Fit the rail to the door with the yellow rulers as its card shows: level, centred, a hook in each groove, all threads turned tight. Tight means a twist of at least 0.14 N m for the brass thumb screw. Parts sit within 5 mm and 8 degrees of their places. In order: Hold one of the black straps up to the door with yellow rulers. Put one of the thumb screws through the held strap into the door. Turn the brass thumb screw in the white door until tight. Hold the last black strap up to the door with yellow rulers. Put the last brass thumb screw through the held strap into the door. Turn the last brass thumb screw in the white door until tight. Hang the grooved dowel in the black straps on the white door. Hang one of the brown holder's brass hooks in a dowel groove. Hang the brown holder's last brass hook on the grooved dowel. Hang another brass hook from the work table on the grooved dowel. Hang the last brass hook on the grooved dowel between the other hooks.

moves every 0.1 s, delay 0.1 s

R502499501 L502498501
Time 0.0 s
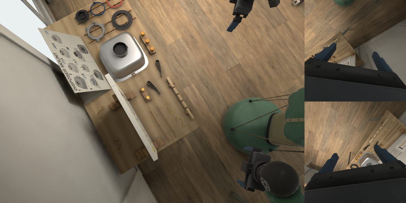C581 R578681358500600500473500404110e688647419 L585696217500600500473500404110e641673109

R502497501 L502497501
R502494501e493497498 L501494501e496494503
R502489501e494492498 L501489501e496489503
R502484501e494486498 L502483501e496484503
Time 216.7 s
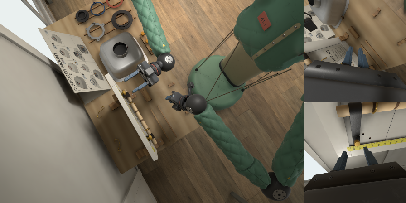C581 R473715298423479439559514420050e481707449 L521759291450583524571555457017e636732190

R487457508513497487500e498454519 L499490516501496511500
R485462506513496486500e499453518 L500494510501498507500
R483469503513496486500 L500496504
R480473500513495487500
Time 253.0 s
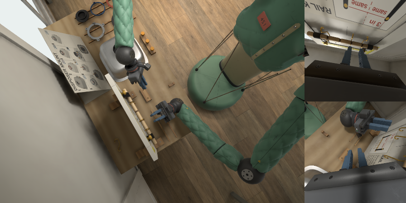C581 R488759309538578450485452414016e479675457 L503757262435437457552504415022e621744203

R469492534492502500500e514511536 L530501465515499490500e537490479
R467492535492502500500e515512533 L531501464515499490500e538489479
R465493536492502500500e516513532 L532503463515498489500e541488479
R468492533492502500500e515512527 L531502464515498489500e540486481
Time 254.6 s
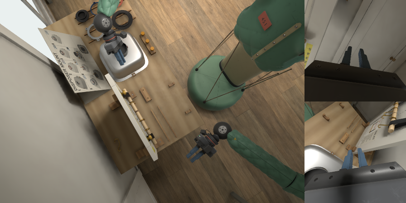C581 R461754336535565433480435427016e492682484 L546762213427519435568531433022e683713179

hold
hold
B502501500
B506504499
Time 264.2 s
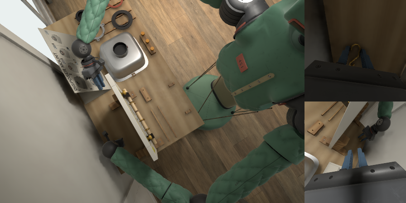C581 R435754304530565430475435429016e478681448 L445816233496599513594500533029e556728168

hold
hold
L501499500
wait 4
L501496500
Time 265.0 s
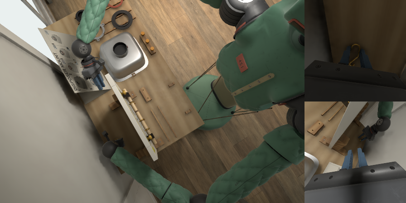C581 R435754304530565430475435429016e478681448 L445816233496599513594500533028e556728168

L501493499
L502487498
L502482498
L502479498
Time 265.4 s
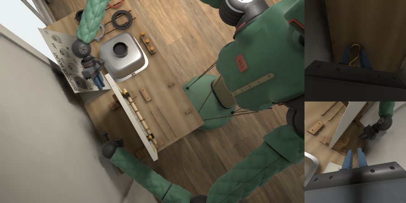C581 R435754304530565430475435429016e478681448 L445811232496599513594500533028e557727166

L502479499500501500500
R502499500501499503500 L503478498500503500500
R502500502501498506500 L504474497499506500500e495488498
R502501503502496510500 L507466496499511501500e496482494
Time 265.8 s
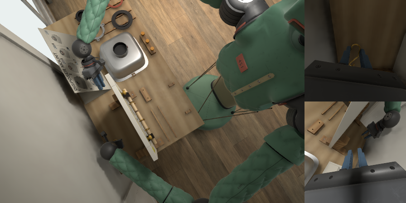C581 R435755304528567431478434428016e478681449 L446802231496599513596500528028e557722163

R503503505504495514500 L509457495499515501500e498478491
R504503505505494517500 L511451493499518501500e499476490
R503504506505493517500 L512449493499519501500e499476491
R502503506504493518500 L511448493498520501500e498475492
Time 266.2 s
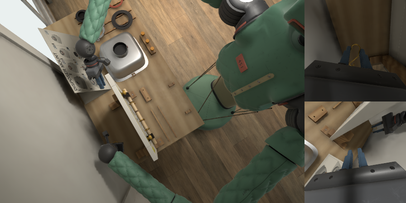C581 R436756306520574436496436424016e479679450 L449786229497599512600502508028e558714159

R502504506505493518500 L511449494498520500500e498475493
R502503506505493518500 L511449494498519500500e498476494
R502503505505493518500 L511448493499520501500e500475493
R503503505504493518500 L511449493499520501500e500476494
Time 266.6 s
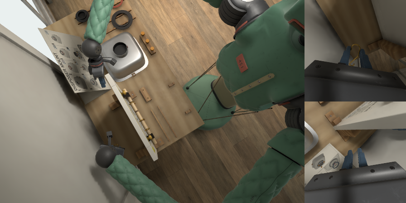C581 R436759309504582443523444420016e480676452 L454762227499600510597503475028e561700152

R503503505504493518500 L511448492498520501500e499474495
R503503506505493518500 L511449494498519501500e499475496
R502502506505494517500 L511449493499519501500e500476496
R501501505505494517500 L511449493499519501500
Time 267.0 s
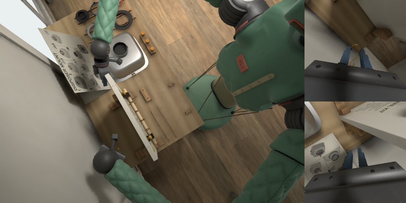C581 R436760311489585448542456420016e482675454 L457743224500600508587504452028e562691149

R502502505505493518500 L511450493498519501500
R502502505505493518500 L511449494498519501500
R503502505505493518500 L511449494498519500500
R503501504505493517500 L512453496498519500500e500477499
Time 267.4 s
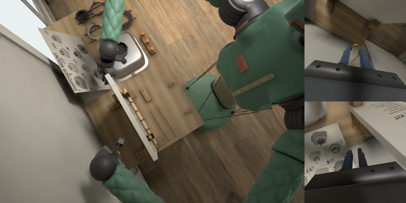C581 R436762313472583452559475423016e483676456 L462722221500600505570504429028e565680146

R503501504505493517500 L513456500498519501500e499478500
R503500504505493518500e498503497 L514459503498520502500e499481501
R503499504505494518500e498504497 L515464507498519501500
R504500503506493518500 L517469511497519501500
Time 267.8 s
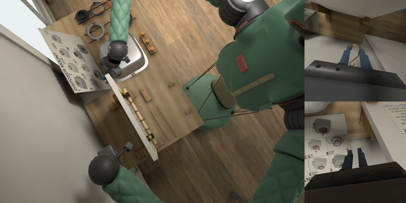C581 R437763315454576454571500430016e485678458 L467703222499600502544502410028e567668145

R503499503506493517500 L518472515497519502500
R504500503506493517500 L520477520497519502500
R504499504506494517500 L521480523497519502500
R505499503506493518500 L522485528496519502500
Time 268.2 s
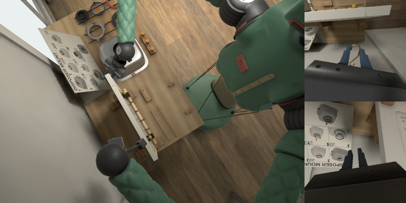C581 R438763317441567455575524438016e486681459 L475693230496600498517498402028e566663145

R505498503506493518500 L523488531496519502500
R505499503507494517500 L524491532497519502500e489494508
R505499503507493517500 L525492533497519503500
R505498502506493517500 L523495532496519503500e489488509
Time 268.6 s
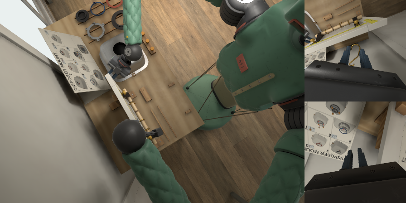C581 R440763318431557455572546448016e487683459 L483690242492599494493493400028e564660147

R505498502506493518500 L522499531496519502500e491479509
R505498503506494518500 L521503528496519502500e492483508
R505499502506494516500 L519507523496517502500e491496507
R504499501504496510500 L512505513498511501500e493502505
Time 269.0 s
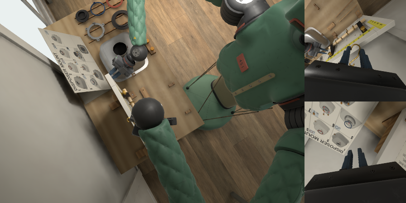C581 R442763320422541452561569461016e488686460 L492691256485598490464486408028e560652151

hold
R501498499 L502499498500500500500
hold
R502498500500500501500 L503500501500501501500
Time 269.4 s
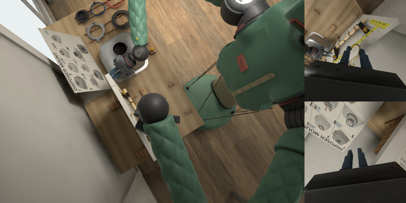C581 R442763319422539451559572463016e488687460 L493692257485598490460485410028e559652152

R504498501502497507500 L507508507498508502500
R506498501505495513500 L512517513496514502500
R509499499506494517500 L514525514495518503500
R513499496506493518500e494508492 L513531511494519503500
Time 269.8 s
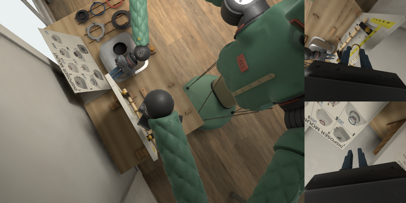C581 R444763320419529448548582470016e488689460 L497698262480597488446479419028e557655153

R517500491507493517500e490508487 L511538506494519503500
R520500487507493518500 L509542503494518503500
R525501483506493518500 L508546500495518503500
R529502481506493518500 L508548499494518503500e501524497
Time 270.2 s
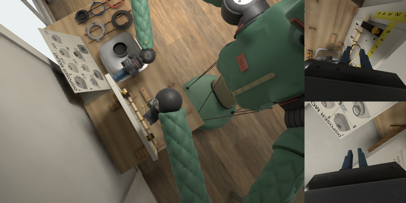C581 R450763316419515443531593482016e486691457 L500714263473595486429471436028e556661153

R533502477506494517500e482518474 L508549500494519503500e501523498
R535502475506494517500e480518468 L507548500494518503500
R538503471506494517500 L507548500494518503500
R540505470506494517500 L507549499494518503500
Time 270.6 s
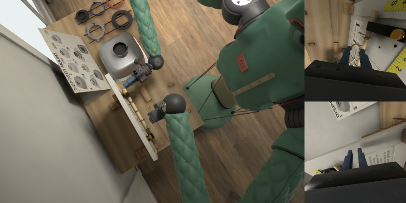C581 R466765305424499435505600493016e478701444 L502738263465593486415462463028e557673151

R541504470506493517500e483524464 L507549499494518503500
R538503472506494516500e484520465 L508548500494519503500
R528502479505496512500e488514473 L508547501494518503500
R519501486503497508500 L508549500494518503500
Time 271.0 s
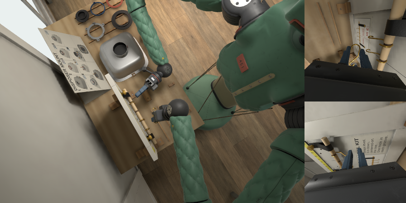C581 R479767294430489429484599501016e473709433 L504756263458590488411457488028e558681151

R509500494 L507549500494518503500e503521500
R504499498 L507549501494519503500e502519501
L507547501494518503500e501518502
L507542500495516503500e502517502
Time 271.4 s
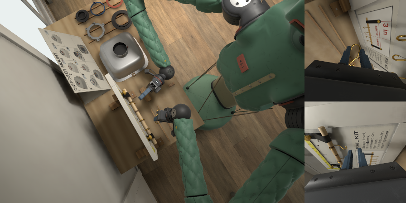C581 R483767292432487428480598502016e472712429 L507780264451587493414453519028e559692152

L506533500496513502500
L504519500498508501500
L502508500
hold
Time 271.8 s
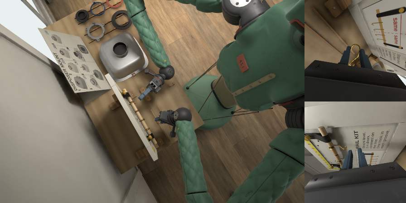C581 R483767292432487428480598502016e472712429 L508790264449586496418453532028e559696152

hold
hold
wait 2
B493497502
B482491505
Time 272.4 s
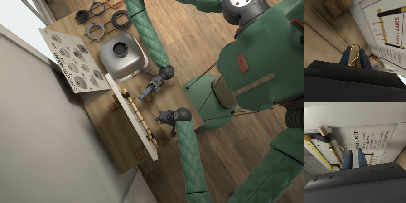C581 R483768292432487428480598502016e472712429 L508790264449586496418453531028e559696152

L504498501499500501500 B469484509
B459478511
B450474513
B447473514
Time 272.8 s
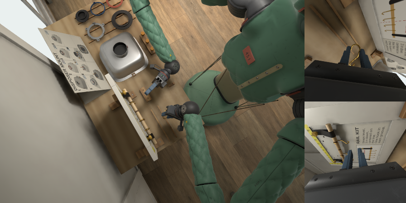C581 R493767301434487426480598501016e477712436 L520790273449586494417452529028e571696162

B445472515
B449474514
B456477512
B466482509
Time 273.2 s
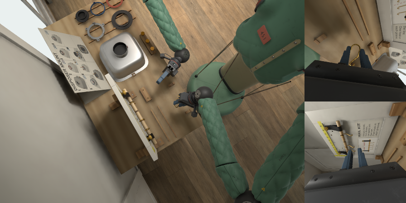C581 R510767317437487423480598500016e489712452 L538790291449585491416452526028e596696183

L499500498 B477488506
hold
hold
hold
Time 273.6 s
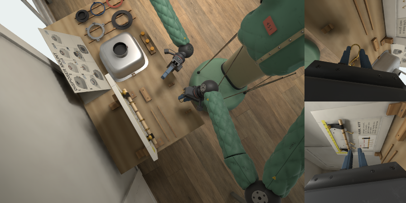C581 R513768321438487422480598500016e491712455 L542790295449586491416452525028e602696188

hold
hold
hold
hold
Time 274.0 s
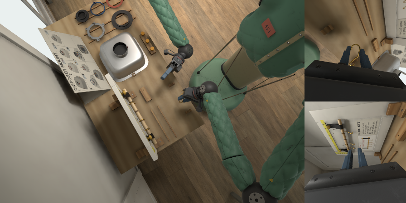C581 R513768320438487422480598500016e491712456 L542790295449586491416452525028e601696188

hold
hold
R501499499 L497496501499500499500
L492492503498500498500
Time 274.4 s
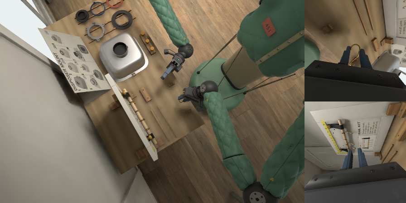C581 R513768320438487422480598500016e491712456 L542790295449586491416453525028e601696188

L484487507497500496500
R502499502 L476482510496500494500
R508504508498501501500e506511506 L470478511495500492500
R515510513497501503500e513522512 L467476512494500491500
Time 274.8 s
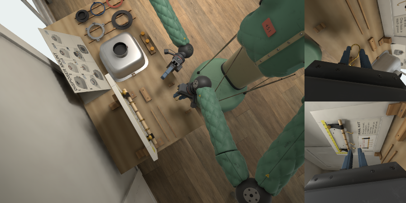C581 R514768321438487423480598500016e491712456 L533785298455589487412460527028e593691193

R524518511496501504500 L469477512494500491500
R530521504494501505500 L473478510495500492500
R528520495495500504500 L481484506496500495500
R521515489496499503500 L489490503498500497500
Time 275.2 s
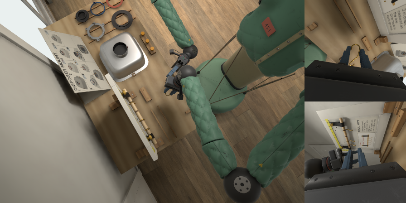C581 R523776325438478425474596493016e496724457 L520776302467592479408474530028e579680203

R513507491 L495495501499500499500
R505502497
hold
L502498501
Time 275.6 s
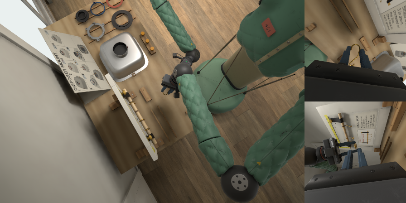C581 R527779322439475425473596491016e497731451 L518775303468592478408475530028e576678206

hold
hold
hold
L501500500
hold
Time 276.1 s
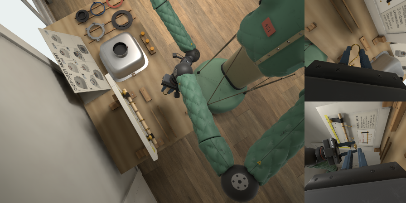C581 R527779322439475425473596491016e497730451 L518774303468592478408475530028e576678206

hold
hold
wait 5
R499497496e496497494
R496496493501500501500
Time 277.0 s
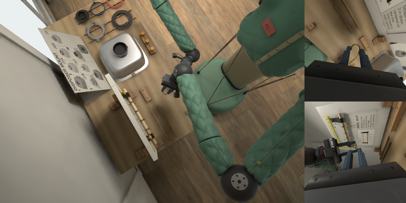C581 R527779322439475425473596491016e497730451 L518775303468592478408475530028e576678206

R491495488
R488494486501500501500
R489494486501500501500
R492495489501500501500e494495491
